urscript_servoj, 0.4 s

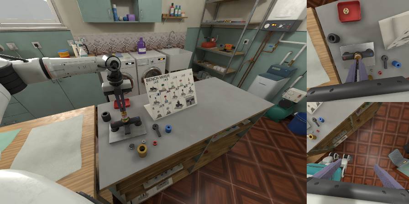R joints 10 132 23 109 -39 102 -150, 290 -332 431, 0 0 -100, 0 -100 0, 128. L joints 108 59 -110 91 -81 85 -109, 488 361 168, 0 0 -100, 65 -76 0, 7. Torso joints 377. Base. Head 22 38. Camera 150 33 559, 73 30 -61, 38 -93 0
servoj([0.1696, 2.2991, 0.4017, 1.9065, -0.6736, 1.7736, -2.6144]) # right
rq_move(0) # right
servoj([1.8767, 1.0218, -1.9162, 1.5888, -1.4116, 1.4905, -1.9073]) # left
rq_move(240) # left
set_torso([0.377])
set_base([0.000, 0.000, 0.0000])
set_head([0.3892, 0.6621])

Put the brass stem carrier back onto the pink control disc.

servoj([1.8738, 1.0220, -1.9169, 1.5928, -1.4155, 1.4852, -1.9028]) # left
rq_move(255) # left
set_head([0.3869, 0.6618])
